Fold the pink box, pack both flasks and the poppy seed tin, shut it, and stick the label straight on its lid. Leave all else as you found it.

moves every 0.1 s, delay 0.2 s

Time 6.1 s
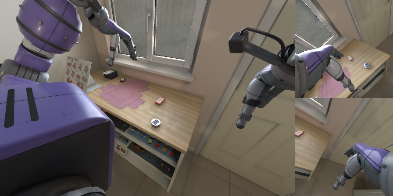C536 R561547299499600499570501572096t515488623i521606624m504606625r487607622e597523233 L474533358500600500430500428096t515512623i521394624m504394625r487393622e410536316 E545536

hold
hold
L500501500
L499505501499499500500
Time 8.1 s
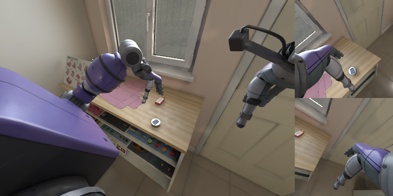C536 R561547299500600500570500572096t515488623i521606624m504606625r487607622e597523233 L511575347498600491425493434096t515512623i521394624m504394625r487393622e432566324 E545536

L536506475504509498500e525503507
L531504477504508499500e523502506
L526502479503507499500e520501505
L519500484503505499500e515500503
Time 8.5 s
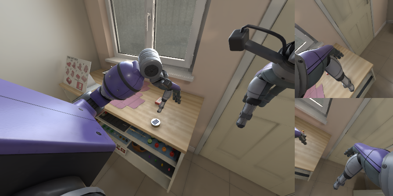C536 R561547299500600500570500572096t515488623i521606624m504606625r487607622e597522233 L527577337499600497417497444096t515512623i521394624m504394625r487393622e444569327 E545536

L512500489502504499500e509500502
L506500495
L502501498
hold
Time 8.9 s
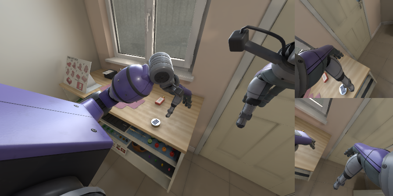C536 R561547299500600500570500572096t515488623i521606624m504606625r487607622e597523233 L533578332500600500414500449096t515512623i521394624m504394625r487393622e448569328 E545536

hold
hold
R514510488500498500500e512497477
R528520476500495500500e523495453
R534523470500494500500e524504447
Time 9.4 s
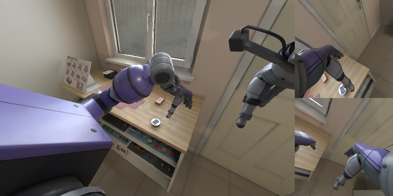C536 R563549297500600500569500573096t515488623i521606624m504606625r487607622e600522229 L533578332500600500414500449096t515512623i521394624m504394625r487393622e449569328 E545536

R534523470500494500500e520516450
R533523472500494500500e516520449
R533524472500494500500
R533523472500494500500
